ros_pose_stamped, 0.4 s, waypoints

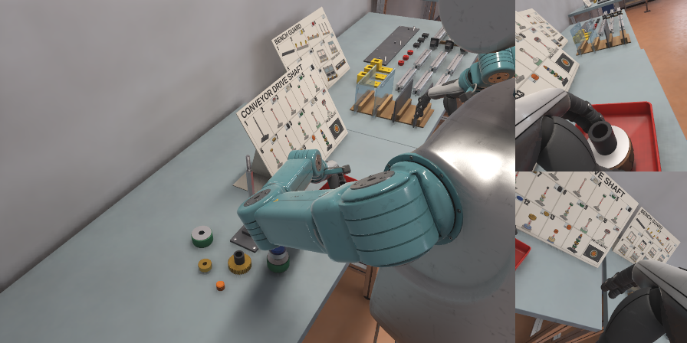R 404 -339 213, 0 0 -100, 100 0 0, 96, tips 15 -12 123, 21 106 124, 4 106 125. L 483 -92 44, -27 -30 -92, -76 65 1, 48, tips 16 -14 124, 24 -77 126, 6 -77 126. Base. Camera -194 554 844, 69 -39 -61, -54 -84 -6
right_pose: {position: {x: 0.4041, y: -0.3385, z: 0.2128}, orientation: {x: -0.707, y: -0.707, z: 0.001, w: 0.000}}
right_gripper: {position: 0.0960}
right_thumb: {thumb_x: 0.0150, thumb_y: -0.0120, thumb_z: 0.1231}
right_index: {index_x: 0.0212, index_y: 0.1056, index_z: 0.1243}
right_middle: {middle_x: 0.0041, middle_y: 0.1063, middle_z: 0.1253}
left_pose: {position: {x: 0.4833, y: -0.0916, z: 0.0441}, orientation: {x: 0.408, y: -0.890, z: 0.080, w: 0.189}}
left_gripper: {position: 0.0485}
left_thumb: {thumb_x: 0.0158, thumb_y: -0.0136, thumb_z: 0.1244}
left_index: {index_x: 0.0236, index_y: -0.0771, index_z: 0.1257}
left_middle: {middle_x: 0.0064, middle_y: -0.0770, middle_z: 0.1256}
base: {forward: 0.0000, left: 0.0000, turn_left: 0.000}

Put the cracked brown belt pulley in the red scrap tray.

right_pose: {position: {x: 0.4039, y: -0.3383, z: 0.2126}, orientation: {x: -0.707, y: -0.707, z: 0.000, w: 0.000}}
left_pose: {position: {x: 0.4836, y: -0.0927, z: 0.0252}, orientation: {x: 0.408, y: -0.890, z: 0.082, w: 0.187}}
left_gripper: {position: 0.0541}
left_thumb: {thumb_x: 0.0155, thumb_y: -0.0106, thumb_z: 0.1245}
left_index: {index_x: 0.0239, index_y: -0.0806, index_z: 0.1258}
left_middle: {middle_x: 0.0063, middle_y: -0.0805, middle_z: 0.1259}
